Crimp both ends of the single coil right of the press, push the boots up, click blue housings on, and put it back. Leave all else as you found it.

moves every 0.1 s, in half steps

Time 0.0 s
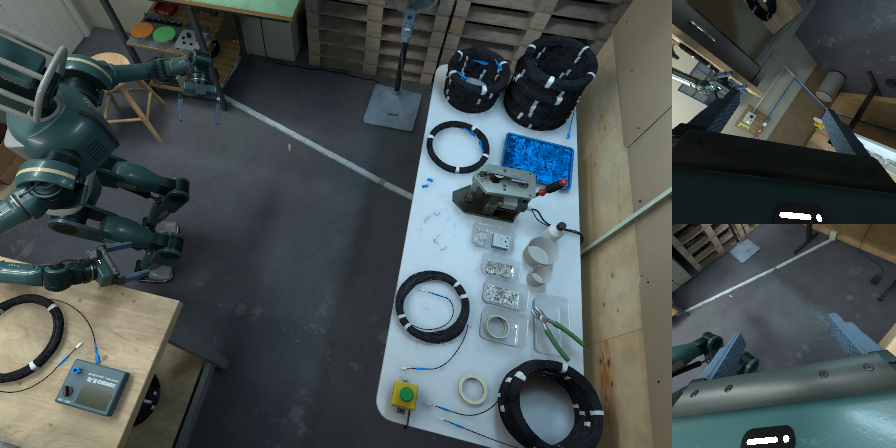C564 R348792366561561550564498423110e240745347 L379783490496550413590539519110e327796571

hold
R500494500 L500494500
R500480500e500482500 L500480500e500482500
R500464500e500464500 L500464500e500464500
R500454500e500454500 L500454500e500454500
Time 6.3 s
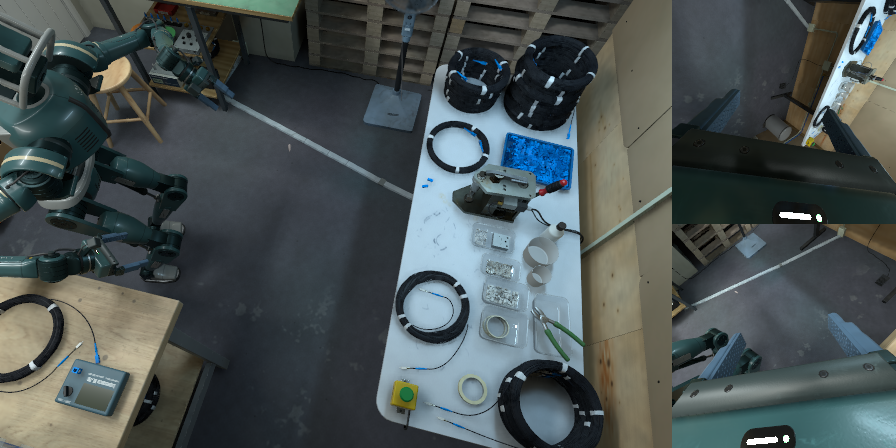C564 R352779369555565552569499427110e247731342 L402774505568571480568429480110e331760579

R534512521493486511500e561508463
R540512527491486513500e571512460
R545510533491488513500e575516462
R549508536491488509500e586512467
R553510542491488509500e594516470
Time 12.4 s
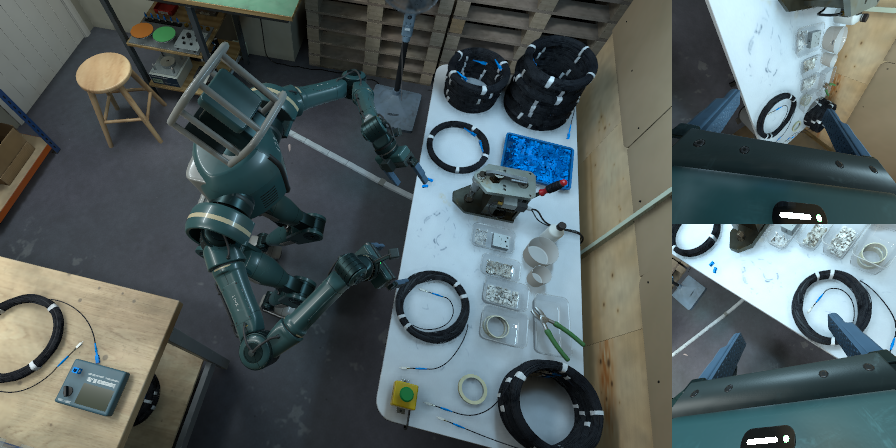C564 R543771351558574534550500414110e453758291 L563774419558571460558429460110e515760513

B569491500
B567491501
B564492501
B560492501
B555493500
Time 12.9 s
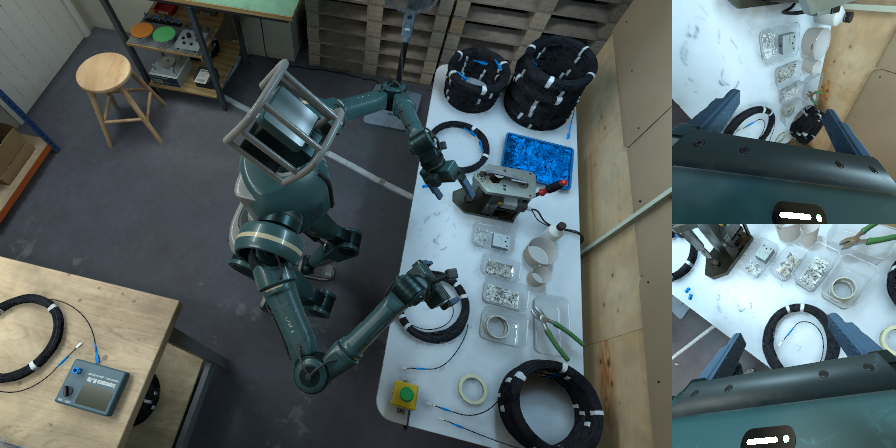C564 R576771338557575534551500414110e486758278 L596774406558571460558429460110e548760499

B550493500
B543494501
B536495501
B529497500
B522498500
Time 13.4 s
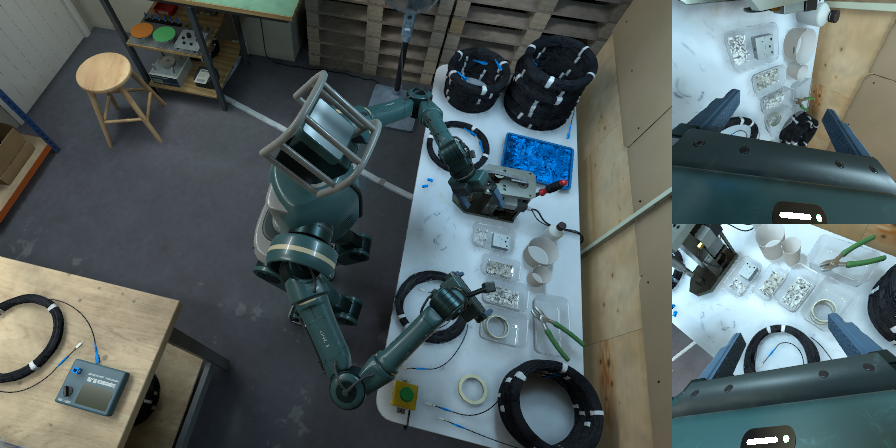C564 R595772330557575534551500414110e507758270 L615774399558571460558429460110e569760491

B514498500
hold
hold
hold
hold
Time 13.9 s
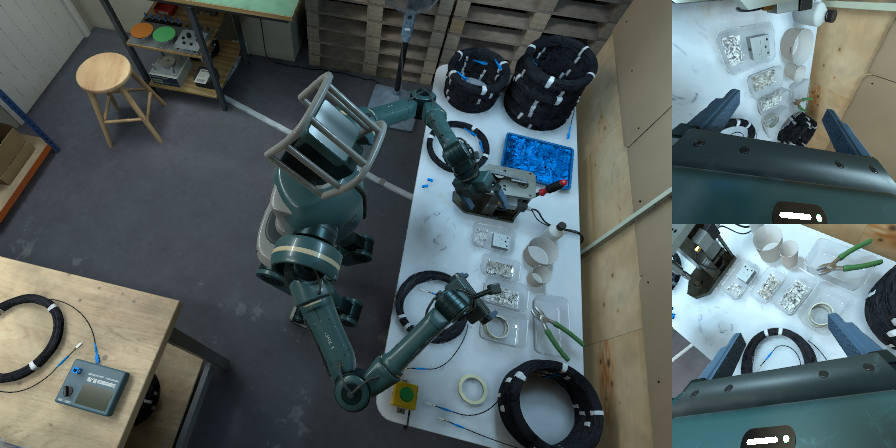C564 R597771330558574534551500414110e510758268 L616774398558571460558429460110e572760490

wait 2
E501501
E511511
E526527
E535536
E528529
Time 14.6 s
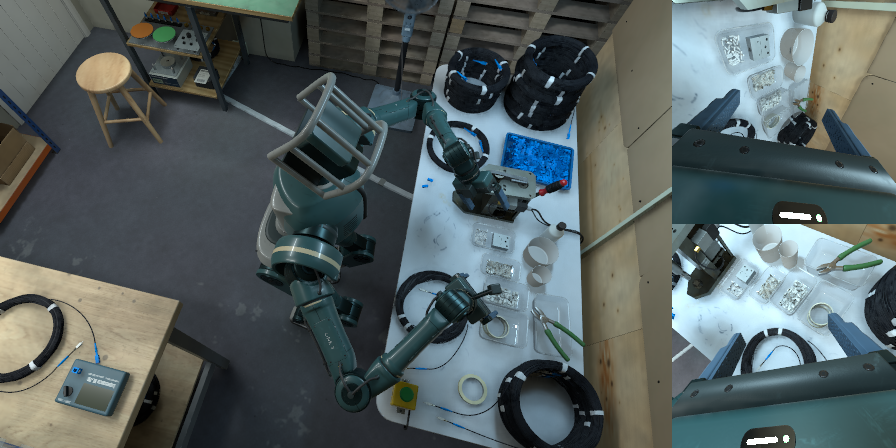C564 R597771329557574534551500414110e510758268 L617774398558571460558429460110e572760490

hold
hold
hold
hold
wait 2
B498500500
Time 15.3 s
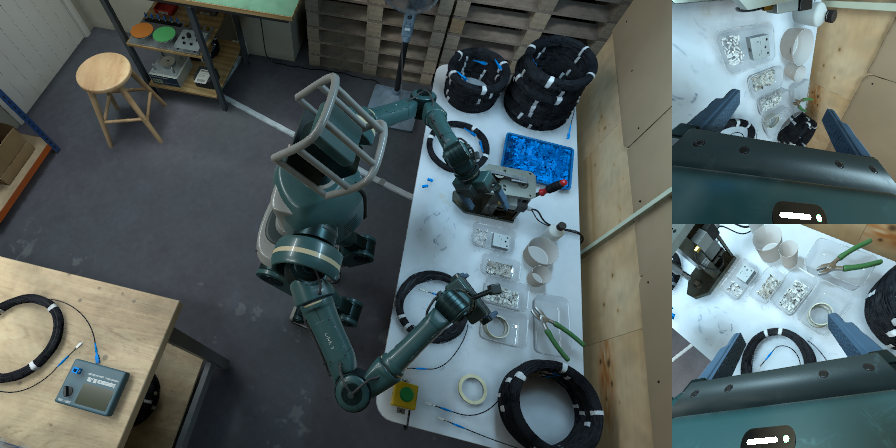C564 R597771329557574534551500414110e510758268 L617774398558571460558429460110e572760490

B490499500
B476496500
B465495499
B463495499
B473496500
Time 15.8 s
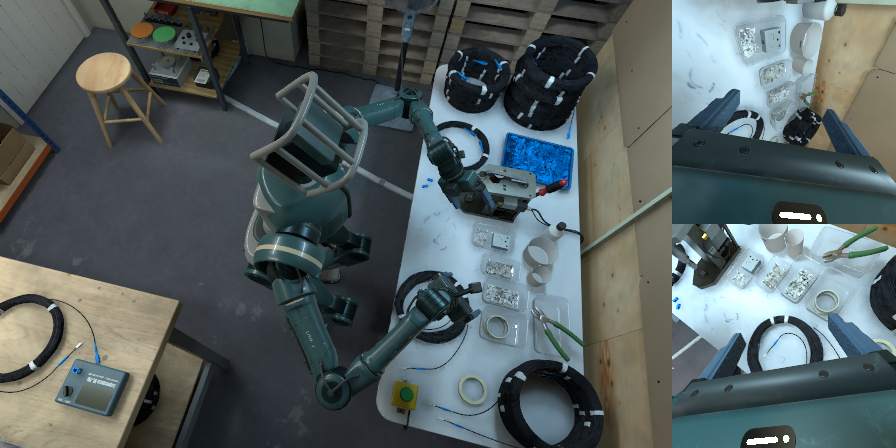C564 R584771331558574534551500414110e497758270 L604774399558571460558429460110e560760491

hold
hold
hold
hold
hold
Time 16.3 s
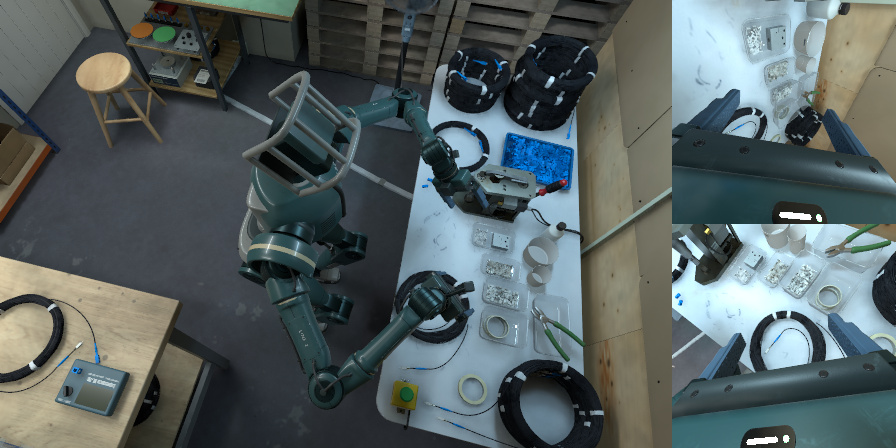C564 R582772331557574534551500414110e495758270 L601774400558571460558429460110e557760491

hold
R494512508500500500460
R486524516500500500460
R477544529499500502460
R467560542
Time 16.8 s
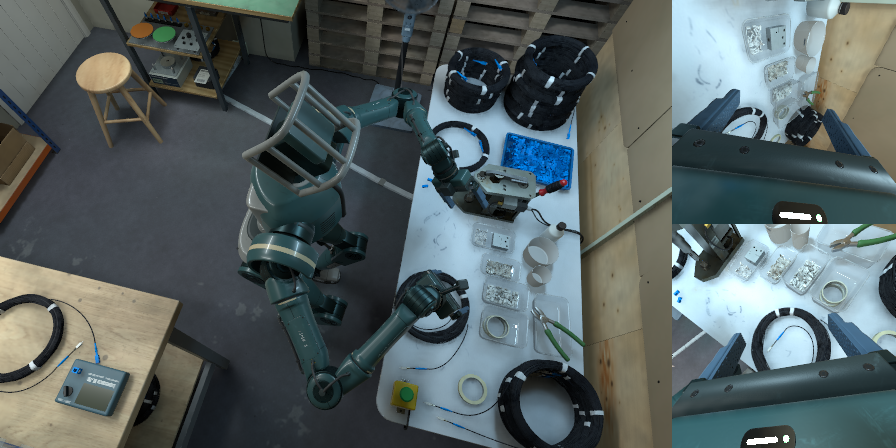C564 R579776334557575533551500414110e493760270 L601774400558571460558429460110e557760491

R460574552
R458576552500502500460
R458578552499502502461
R458578552
R457574550499500502500
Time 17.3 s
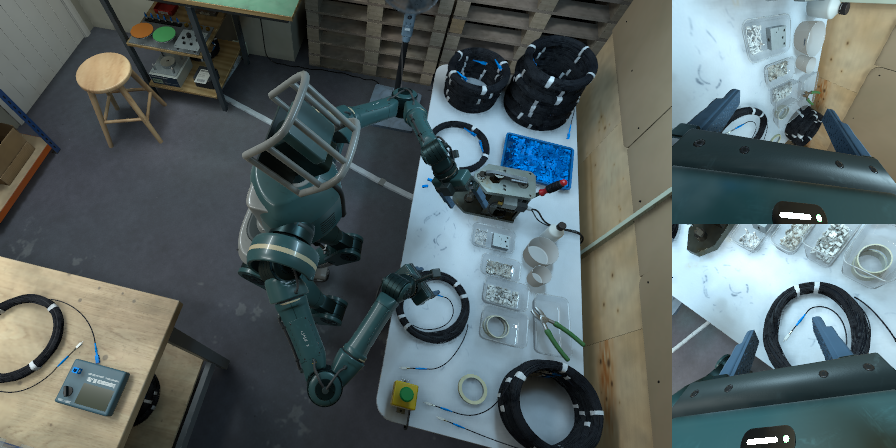C564 R568797348556576532550500413068e491770272 L601774400558571460558429460110e557760491

R461568547
R472550536
R483532523
R490516509
hold
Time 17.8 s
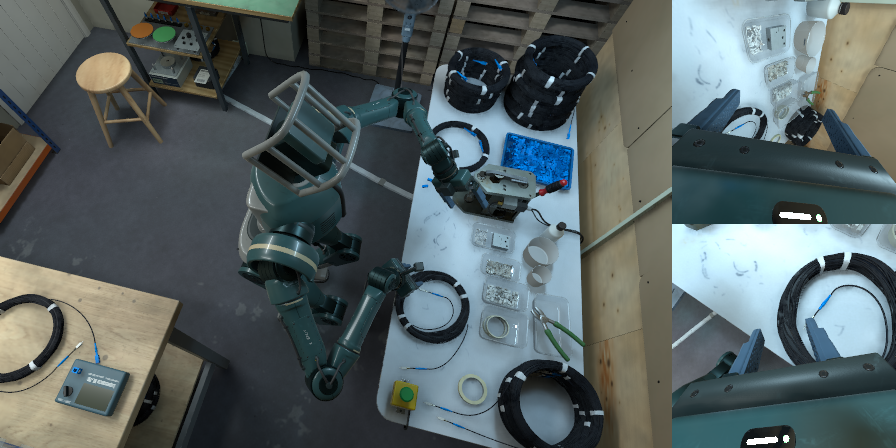C564 R561808356556576532550500413056e491778276 L601774400558571460558429460110e557760491

R500500500
hold
R502502499
R505514503
R508530508
R514550515499502502500e510522516
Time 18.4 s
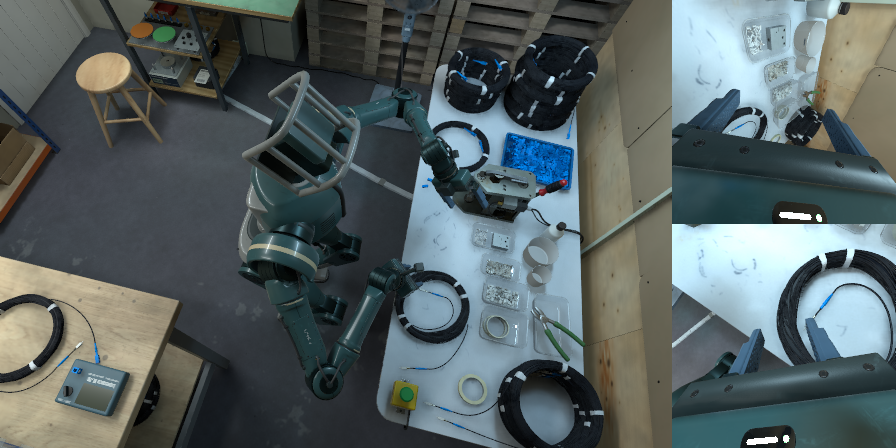C564 R562811357556576532550500413056e491779277 L601774400558571460558429460110e557760491

R519562518e512528522
R516560514e505526519
R510548508
R505532505
R504520501
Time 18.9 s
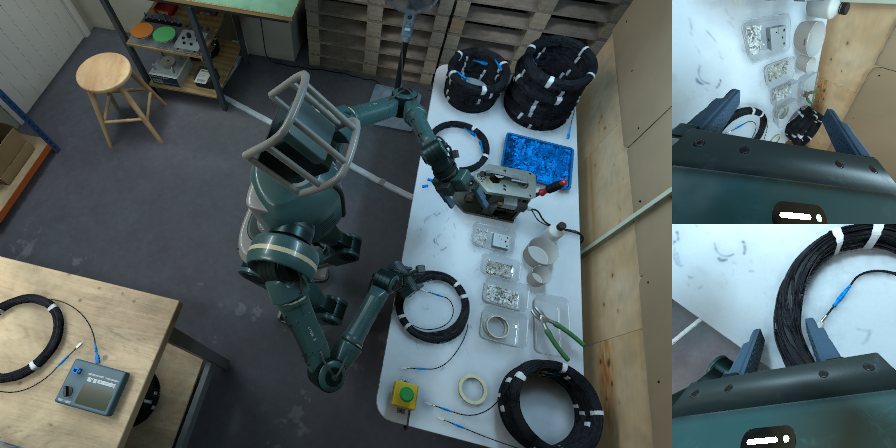C564 R565825360555577531549500413056e493785281 L601774400558571460558429460110e557760491

R502510499
hold
hold
R500510500501500502460
R500510500501500502460
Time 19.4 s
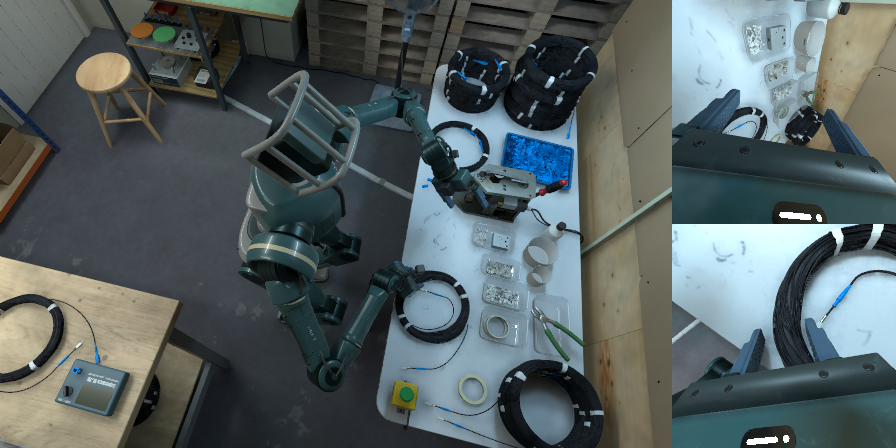C564 R566825360557576530549498413050e492785281 L601774400558571460558429460110e557760491

R497510503503498503460
R497510505503498505460
hold
hold
hold
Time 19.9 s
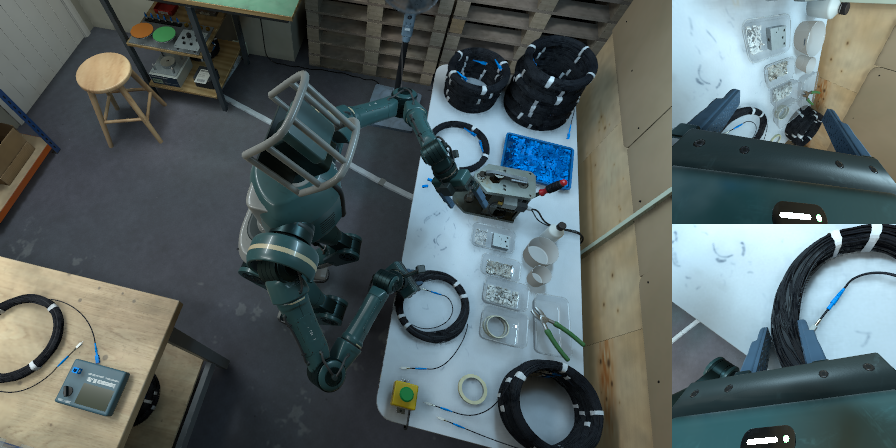C564 R566825360557576531549499413036e492785281 L601774400558571460558429460110e557760491

hold
R492506508501492504500
R485504514501482504500
R475500521501464502500
R468498527501452502500
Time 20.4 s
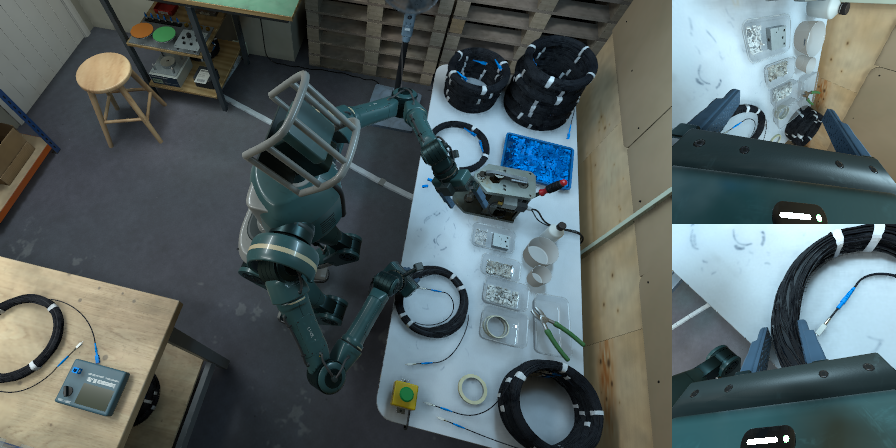C564 R562825363549577541565500424036e492783280 L601774400558571460558429460110e557760491

R466496528501446502500
R469496525500442500500
R475496521499442498500
R480496518499444498500
R483496515499444498500
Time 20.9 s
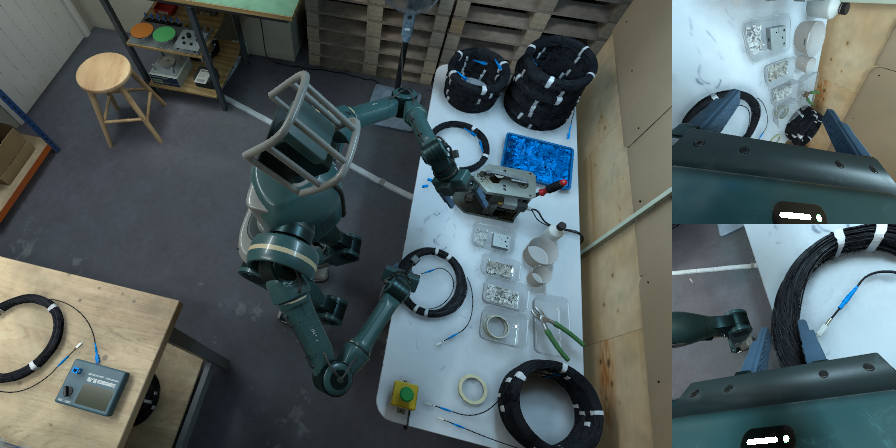C564 R555825369523577560593501463036e496776277 L601774400558571460558429460110e557760491

R488498511499444498500
R495498512499444496500
R500498516499448496500
R504496530499460498500
R506496546499472498500
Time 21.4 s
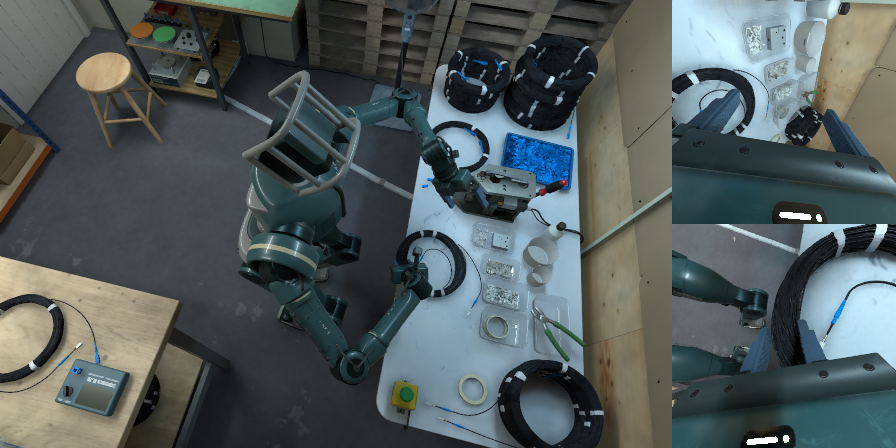C564 R554825375491577563599502513036e507776284 L601774400558571460558429460110e557760491

R506498563499486496500
R507500573
R505498575e540504543
R506498571501500498500
R506498554
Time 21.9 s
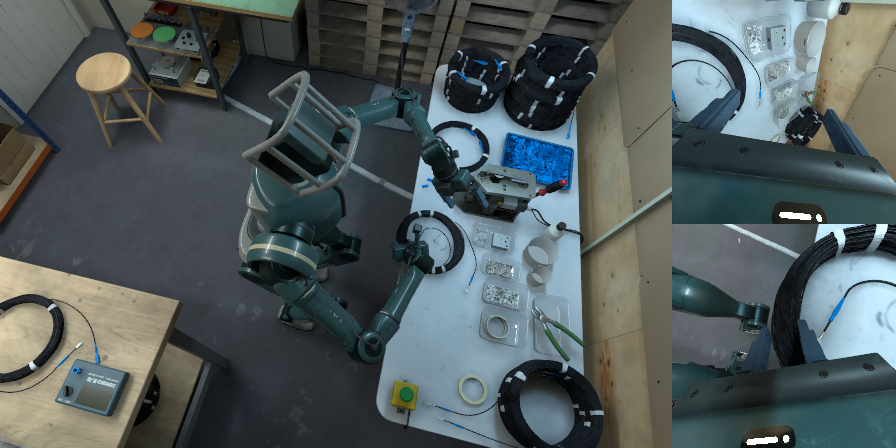C564 R555825394489577563599501516036e519777296 L601774400558571460558429460110e557760491

R503498536
R502498516
hold
hold
hold
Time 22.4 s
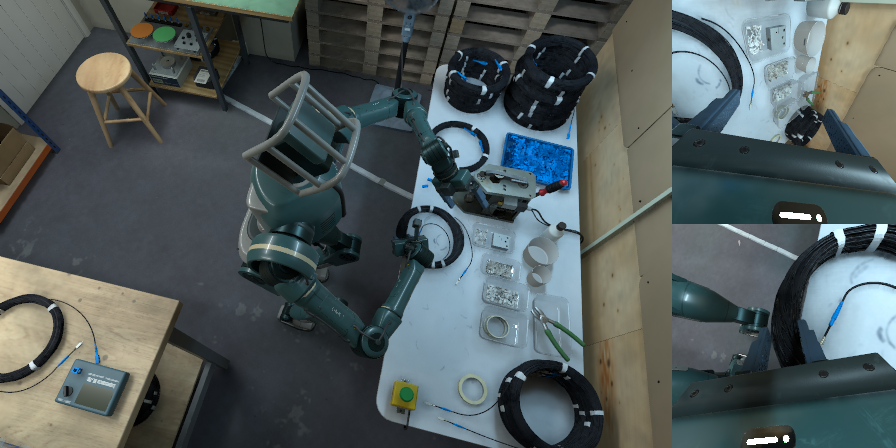C564 R556825397489577563599501516036e521778300 L601774400558571460558429460110e557760491

R500498500501500498522 L500500500500500500460
L500500500500500500460
L500500500500500500460
L500500500500500500460
L500500500500500500460
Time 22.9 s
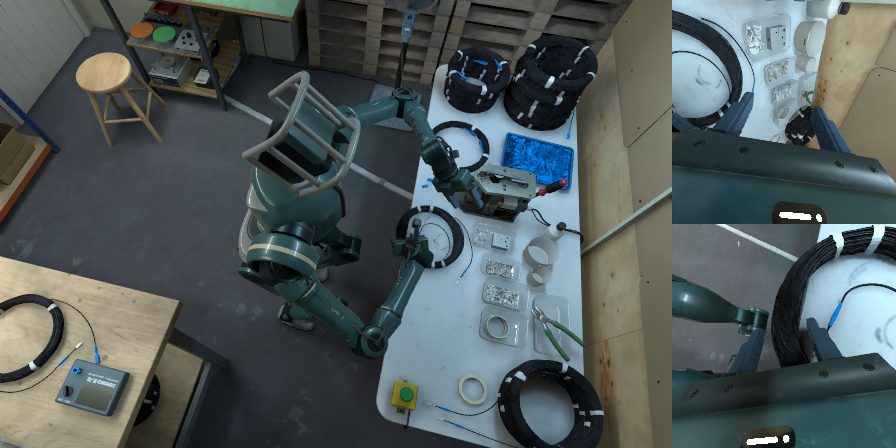C564 R556824397489577563599500516058e521778299 L601774400558571460558429460077e557760491

L500500500500500500460
L500500500500500500460
L500500500500500500465
hold
hold
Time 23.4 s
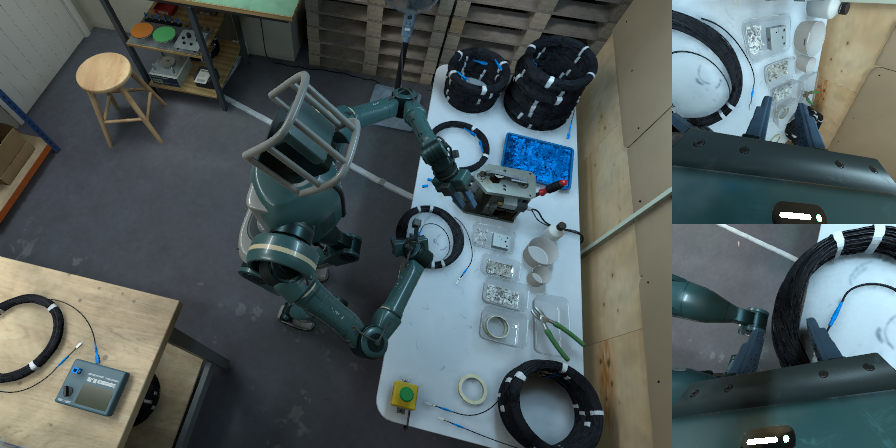C564 R556825397490577563599500516058e520778299 L601774400558571460558429460027e557760491

hold
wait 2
R500498500
R502496499
R501484496
R501468489
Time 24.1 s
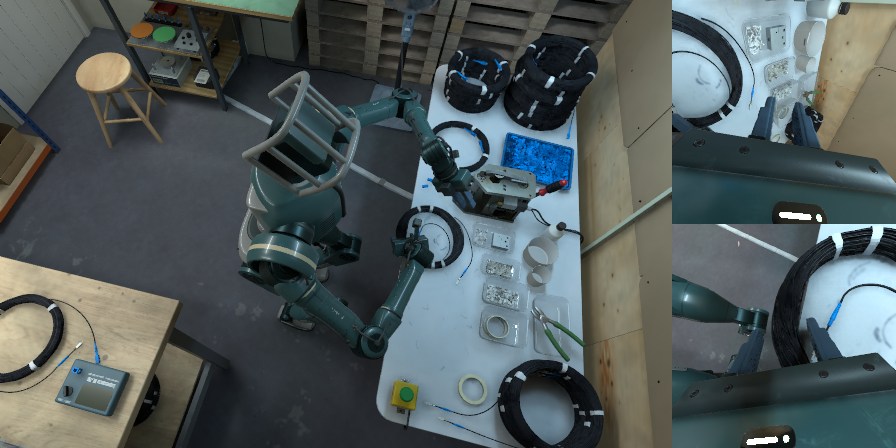C564 R556823396489577563599500516058e521777299 L601774400558571460558429460024e557760491

R502448483
R504434476500502500500
R503438456500512500500
R500450436502524499500
R496464414502536499500 L496506501503500503500
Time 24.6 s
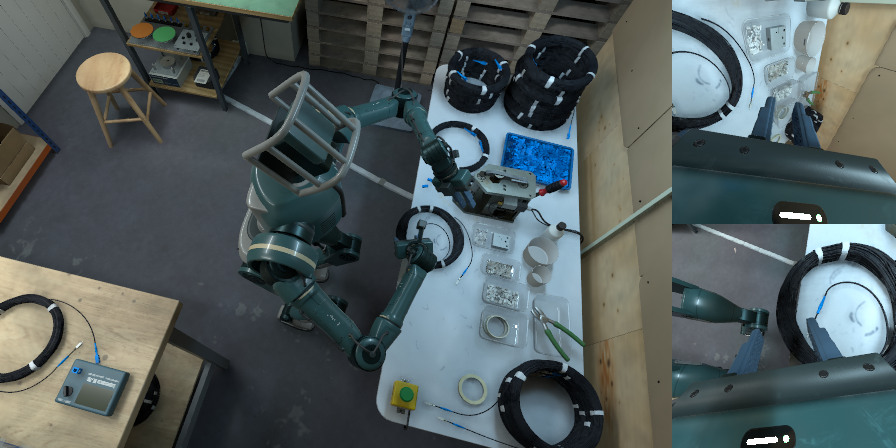C564 R556809387496577564600500507058e517770289 L601774400558571460558429460024e557760491

R496472398502546499500 L490514503504498507500
R496478389504550499500 L474536505513496517500
R496478389504550499500 L453564510523496533500
R495478388502550499500 L440586516529494546500
R495478388502552499500 L430596518532492552500
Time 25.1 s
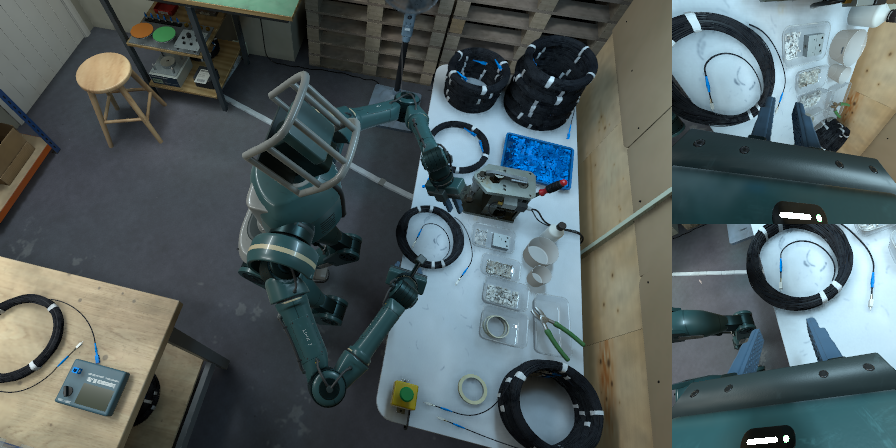C564 R555802358525575561593499462058e490763269 L592787402541587473574451453024e559762487

R495478386503552497500 L426600517535492553500e513518463
R495478386503552497500 L428596517533492553500
R494480384501552498500 L444576515526494543500
R490488383502548499500 L461552510518496528500
R486494384501542498500 L479526506508498514500
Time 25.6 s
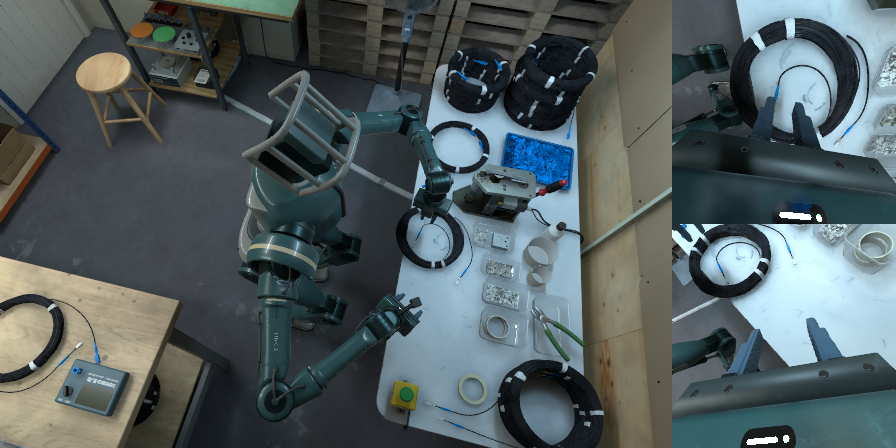C564 R554796327553573544565499424058e461751263 L576809406503600499587497451024e561768479

R484502382501538498500
R482504385499536498500 L500500500501500502500
R480508383500536500500
R480508383501536498500e444470515
R480508383501536498500
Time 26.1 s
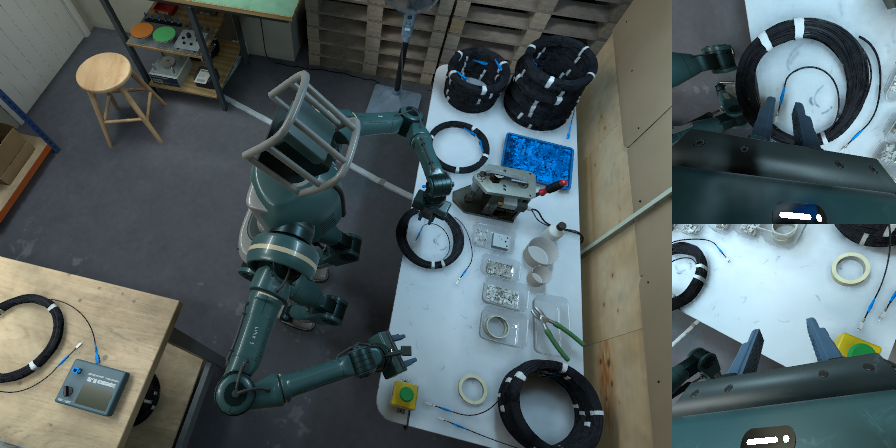C564 R549798296566572524535499406058e442740265 L575810406500600500588500452024e561768478

R482506385499534498500 L500500500
R482508391500532500500
R486504415499526498500
R489504441499518498500
R494502469500510500500
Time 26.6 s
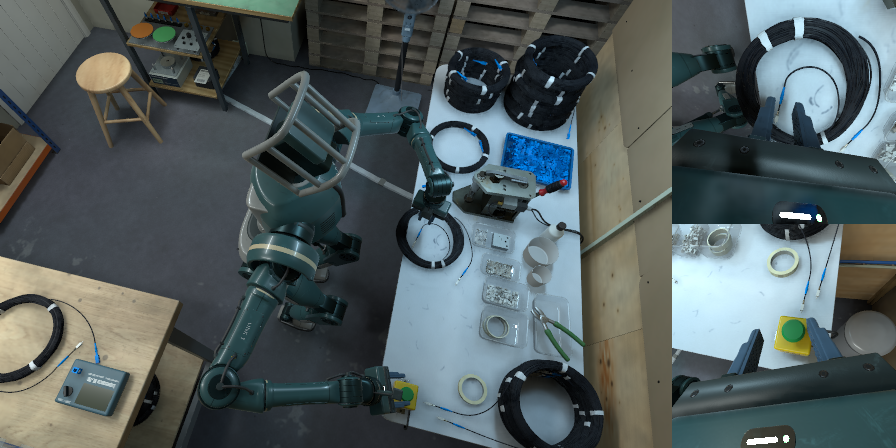C564 R545799271571570506510499400058e435736268 L575810406500600500588500452024e561768478

hold
R499500498
hold
R500500500500500500460
R500500500500500500460 L502508501
R500500500500500500460 L503520505
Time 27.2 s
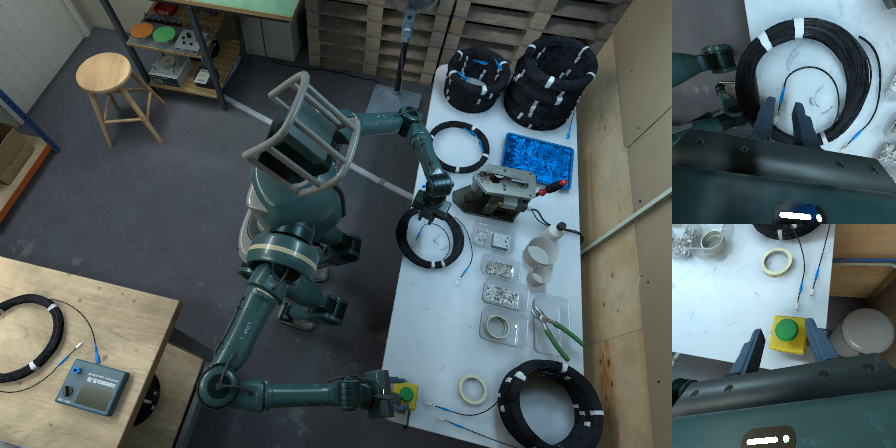C564 R545799269571571505508499400054e435735268 L575810406500600500588500452024e561769478

R500500500500500500460 L507536511
R500500500500500500460 L509550512500502500500
L509556510
L506556507
L503548503
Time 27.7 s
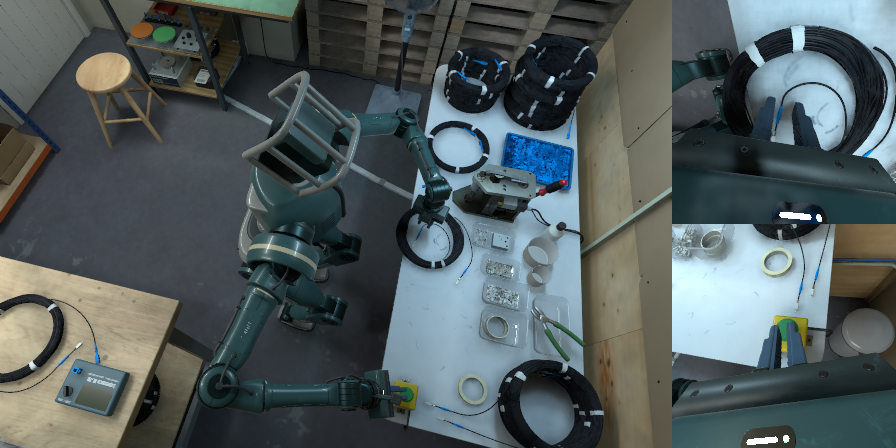C564 R545799269571571505508499400004e435735268 L577823409500600500587500451024e558773481

L501536502
L500522500
L500512500
hold
hold
hold
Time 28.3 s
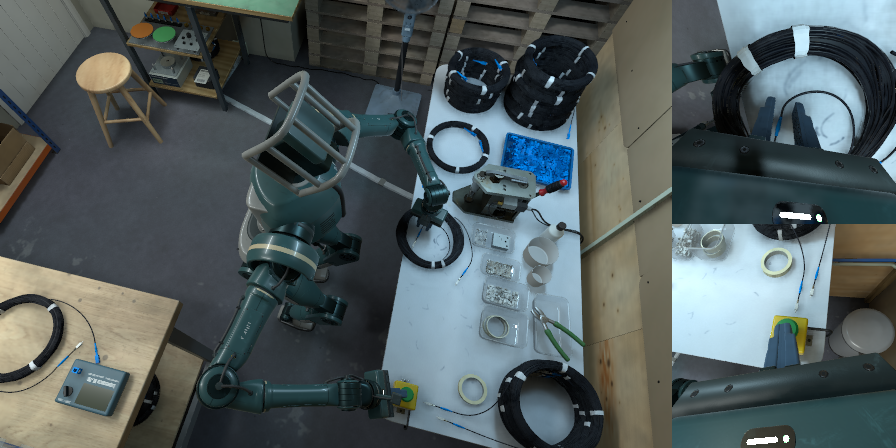C564 R545799269571570505508499400000e435735268 L577828409500600500587500451024e557775481

hold
L500506500500500500476
hold
hold
hold
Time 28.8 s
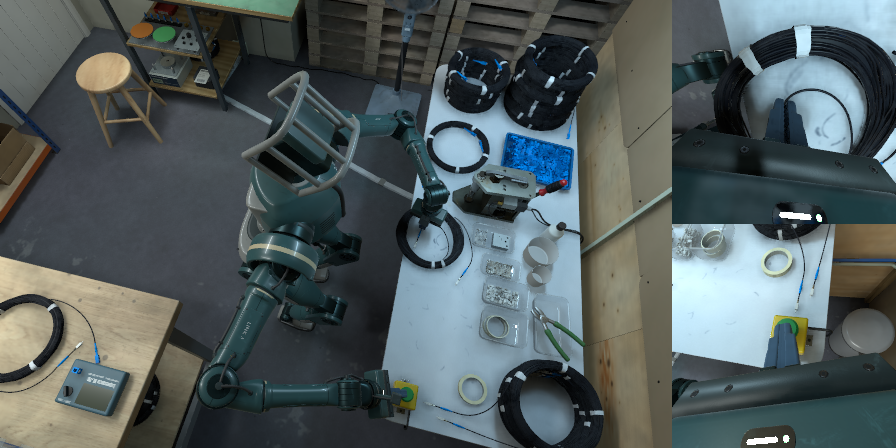C564 R545799269571570505508499400000e435735268 L577828409499600501587501451002e557775481

hold
hold
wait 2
L502494499
L502480499e505486503
L500456500e509476504
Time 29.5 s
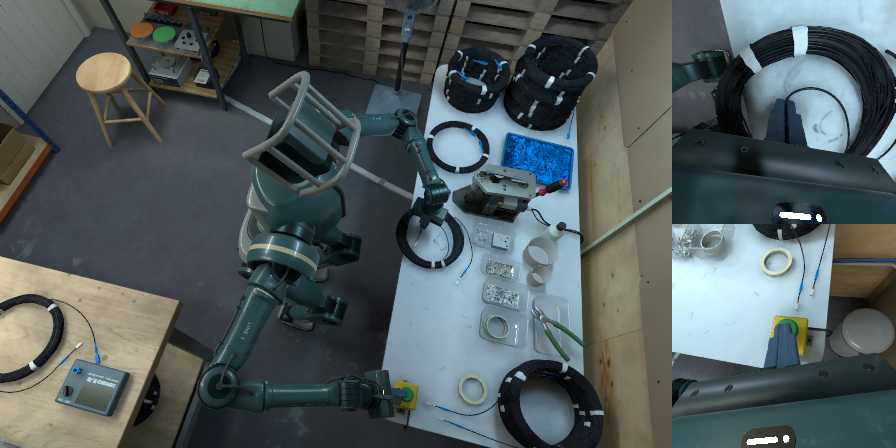C564 R545799269571571505508499400000e435735268 L577825409500600500587500451002e557774481

L498440501500502500500
L502440501502514501500
L508448500503530503500
L514464498503554505500
L520480499505572505500
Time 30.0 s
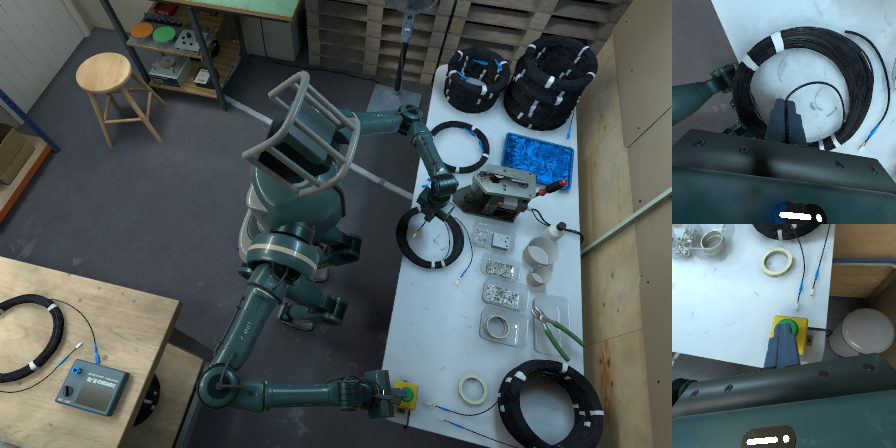C564 R545799269571571505508499400000e435735268 L579812409498600502574503432002e561768480

L525488502507582502500
L527490499507584502500
L527490499506586500500
L525490500508586500500e512474489
L527488499508586500500
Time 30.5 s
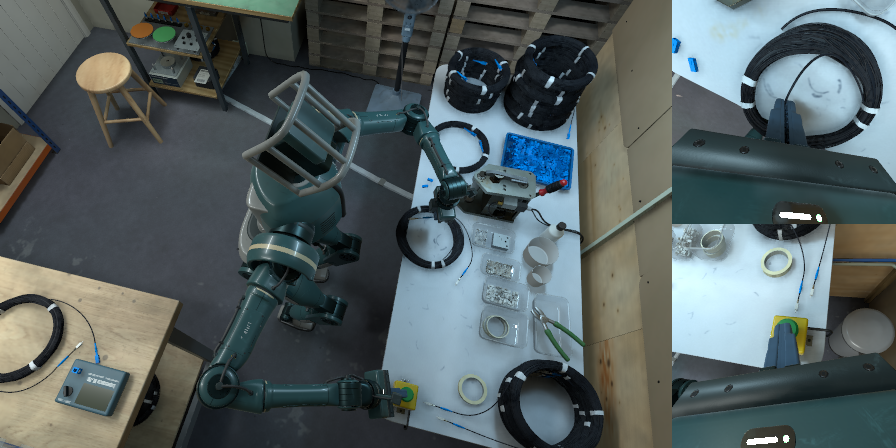C564 R545799269571571505508499400000e435735268 L586809409501599510497510401002e564762475

L527490499510586497500
L526496506513586495500
L527500509518584489500
L531506515525580483500
L532514519529578476500
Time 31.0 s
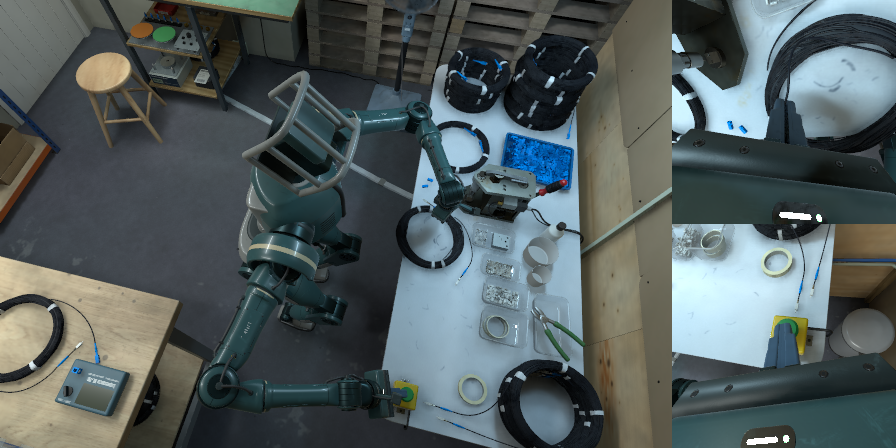C564 R545799269571571505508499400000e435735268 L594809411521596520431529434002e565758474

L532516520527578470500e497480519
L533514522524576465500
L533514522519576462500
L532516520514578459500
L532516519506576459500
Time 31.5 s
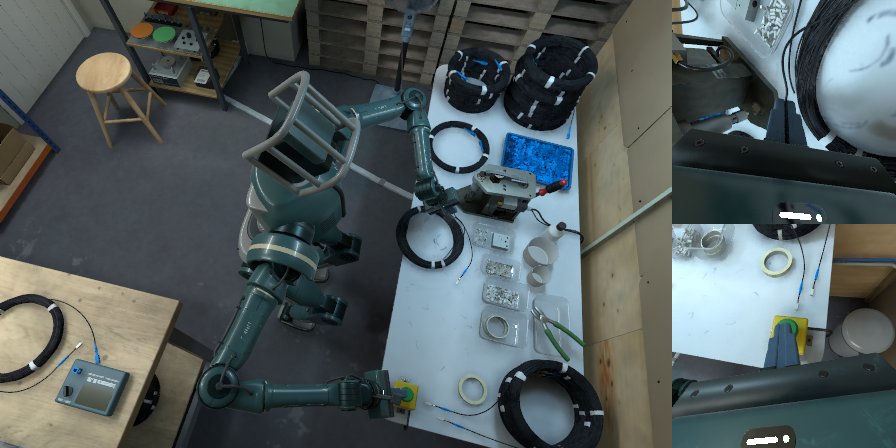C564 R545799269571571505508499400000e435735268 L603814417563578505422563498002e561755485

L529514517502570462500
L522508513501554471500
L513506509499538480500
R500500500 L505502505499520490500
hold
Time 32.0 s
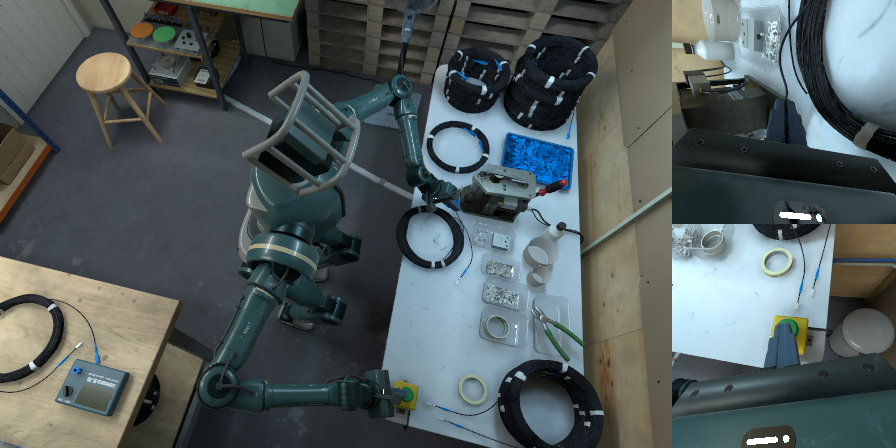C564 R545799269571571505508499400000e435735268 L607815420574564480440576524002e551755500

L502500499
hold
R502502499
R511510501 L510502499498498501500
R517518502 L520504497496494501500
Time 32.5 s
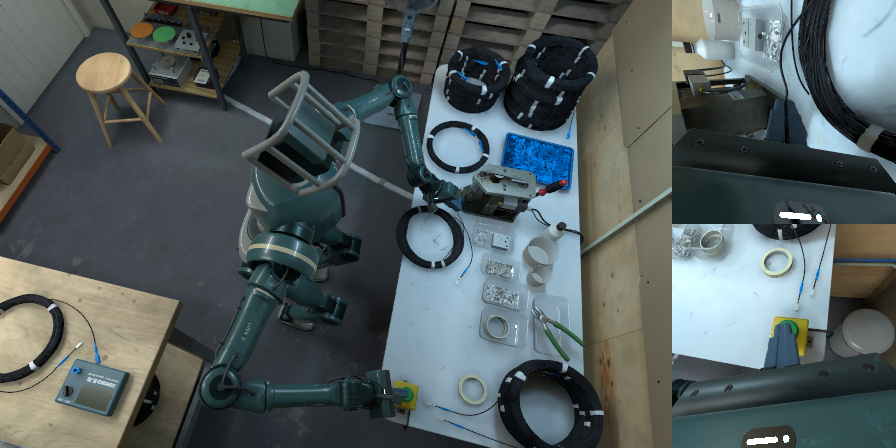C564 R546801269571570505508499400000e436736268 L608816420574564480440576523002e551755500

R521522503 L530508496494492502500
R519522503 L534508495494494502500e512500484
R513514503 L530510494496496501500e512498484
L523512494
L515512496
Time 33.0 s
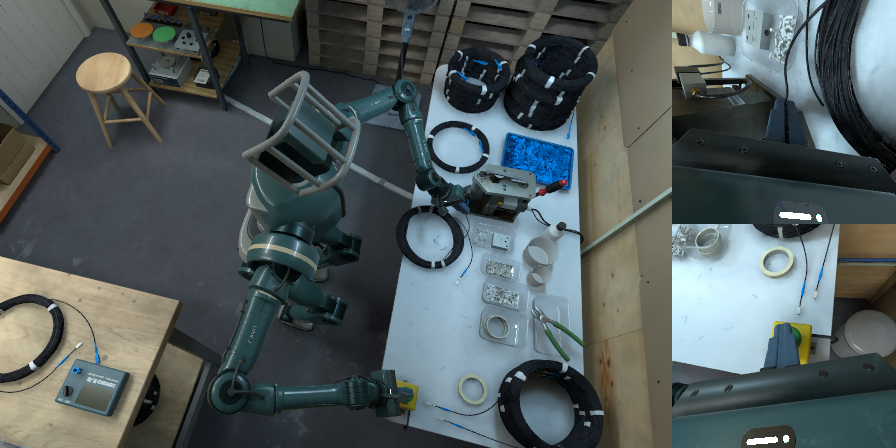C564 R550804270571571505508499400000e440739266 L616819419574564481438577518002e554756496

L512510497
L506508498
L502508499
hold
hold
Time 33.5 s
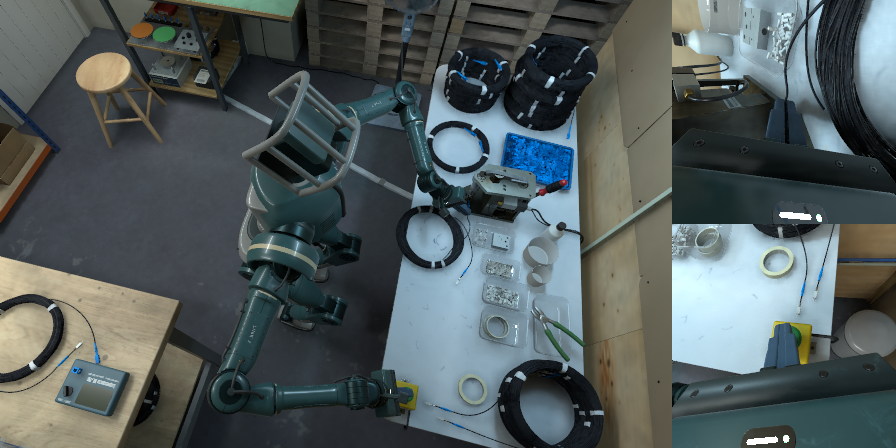C564 R549804270571571505508499400000e440739266 L617820418574564481438577518002e555757495

hold
R499506498
R499512498502500501500
R500522500
R500526500
R500522500
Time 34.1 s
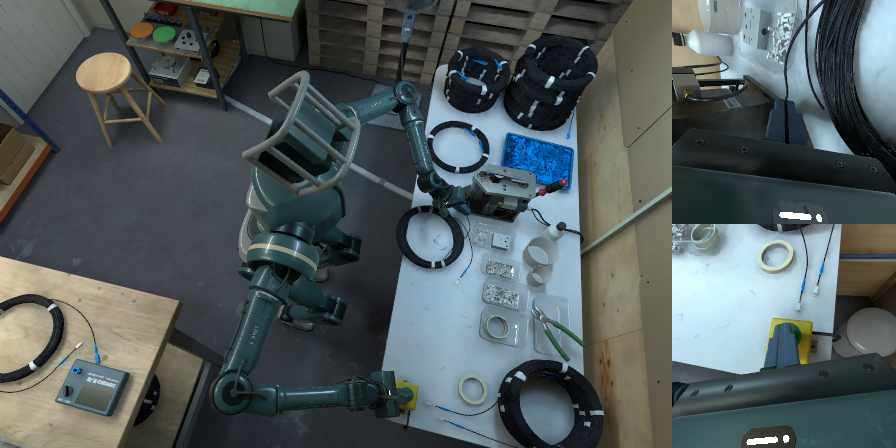C564 R549808270570571506508500400000e441740266 L617820418574564481438577518002e555757495

R500516500
R500514500
hold
hold
R500506500
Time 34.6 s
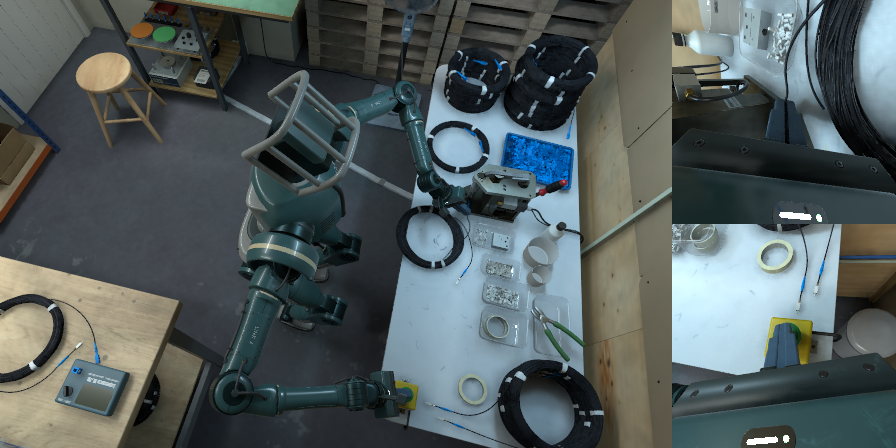C564 R549809270571570506508500400000e442740266 L617820419574564481438577518002e555757495

R500496500
R500480500
R500470500
R502470499
R500478500
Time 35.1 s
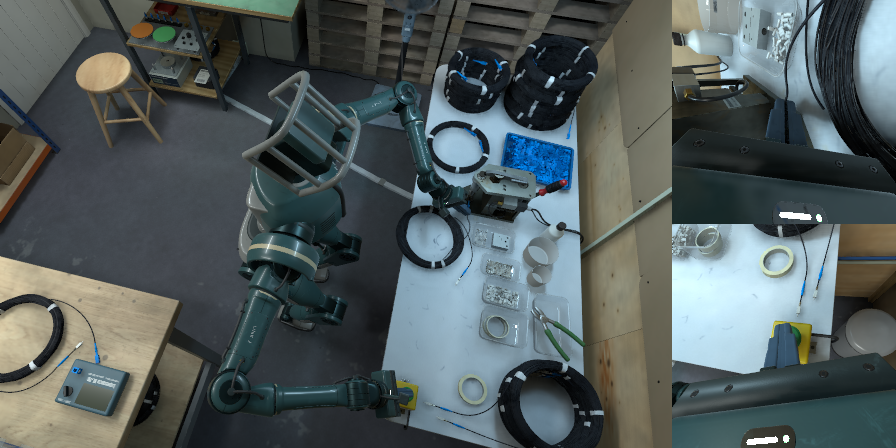C564 R549804270570571506508500400000e440739266 L617820419574564481438577518002e555757495

R500488500 L501498498
L501496498
L499492498
L498490501500502500500
L490490503
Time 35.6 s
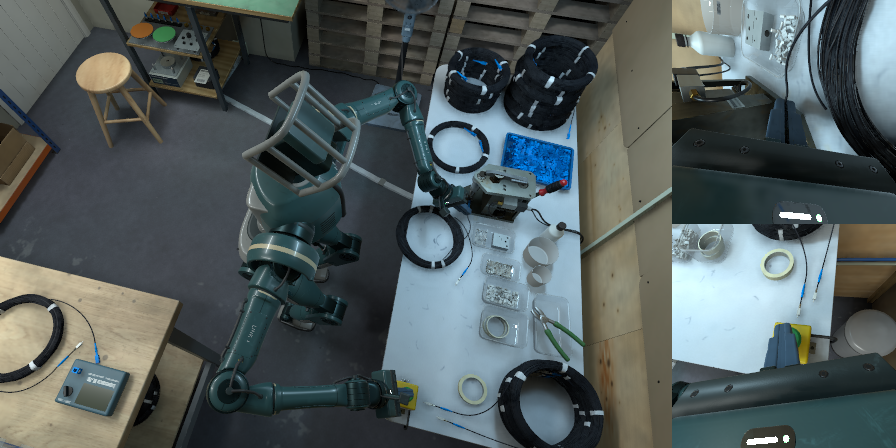C564 R549802270570571506508500400000e440738266 L617819418574564481438577518002e555757496

L479490506
L467486507501494504500
L460484506502486508500
L460484498500470516500
L460486490501454527500
